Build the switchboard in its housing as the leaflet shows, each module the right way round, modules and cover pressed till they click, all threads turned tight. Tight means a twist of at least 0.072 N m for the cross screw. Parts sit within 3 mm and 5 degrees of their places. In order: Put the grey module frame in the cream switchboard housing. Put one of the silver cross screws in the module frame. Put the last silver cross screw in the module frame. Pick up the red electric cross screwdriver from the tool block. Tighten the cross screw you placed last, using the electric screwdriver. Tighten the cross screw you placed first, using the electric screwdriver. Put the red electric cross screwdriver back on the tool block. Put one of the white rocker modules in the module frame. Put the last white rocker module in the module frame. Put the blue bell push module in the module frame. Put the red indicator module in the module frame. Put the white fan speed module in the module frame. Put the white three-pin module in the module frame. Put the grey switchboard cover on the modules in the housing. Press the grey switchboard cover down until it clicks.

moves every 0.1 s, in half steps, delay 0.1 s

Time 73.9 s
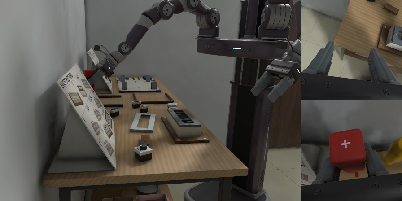C514 R425556547430564468458500591046e510471591 L584543453435572478468499595066e628449511

hold
hold
R513492506
R531474515
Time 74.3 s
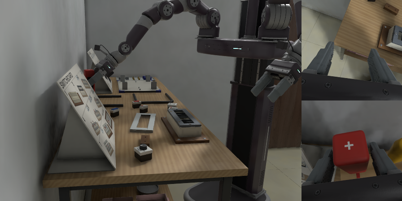C514 R426556546430564468459500591068e510471591 L584543453435572478468499595066e628449510

R547454523
R558442528
R550426526
R529408515
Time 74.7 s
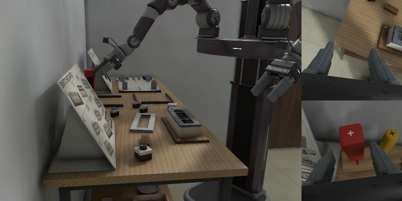C514 R436545551430563468458500591068e516459593 L584543453434572479468499595066e628449510

R510408507
R503428502
R500454503
R500480503
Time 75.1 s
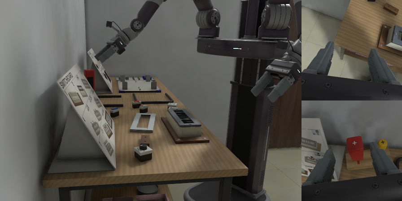C514 R438528552430563468458500591068e521444596 L584543453435572479468499595066e628449510

R500494503
hold
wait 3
R499498504
hold
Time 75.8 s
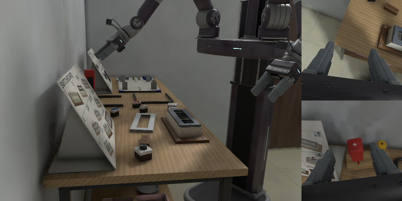C514 R438527552430564468458500591068e522442597 L584543453435572478468499595066e628449510

hold
hold
B502503495
B506513481
B512525463
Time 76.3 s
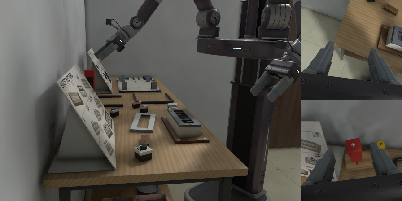C514 R437527554430564469460500591068e522442597 L583543453434572479469500595066e628449510

B517532451
B518533450
B515528458
B509517474
